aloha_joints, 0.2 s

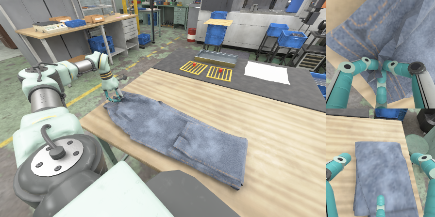R joints 75 67 -49 96 -135 85 -73, 620 -446 239, 74 6 -67, -16 -95 -27, 119, tips 0 -67 147, 59 34 146, -59 34 147. L joints 82 88 -91 67 -107 98 -126, 341 674 17, 5 -15 -99, 29 -95 16, 5, tips 0 11 141, 10 -4 140, -9 -3 140. Torso joints 295. Base. Head 43 43. Camera 85 57 516, 53 50 -68, 68 -73 0
[1.425, 1.536, -1.592, 1.166, -1.874, 1.713, -2.198, 0.04, 0.000, 0.011, 0.141, 0.010, -0.004, 0.140, -0.009, -0.003, 0.140, 1.302, 1.164, -0.861, 1.675, -2.358, 1.479, -1.279, 0.84, 0.000, -0.067, 0.147, 0.059, 0.034, 0.146, -0.059, 0.034, 0.147, 0.295, 0.000, 0.000, 0.000, 0.750, 0.750]

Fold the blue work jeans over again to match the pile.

[1.419, 1.530, -1.596, 1.148, -1.866, 1.707, -2.210, 0.00, 0.000, -0.004, 0.133, -0.010, 0.005, 0.128, 0.009, 0.005, 0.129, 1.303, 1.163, -0.862, 1.676, -2.359, 1.480, -1.279, 0.84, 0.000, -0.068, 0.147, 0.059, 0.034, 0.147, -0.059, 0.034, 0.147, 0.295, 0.000, 0.000, 0.000, 0.750, 0.750]
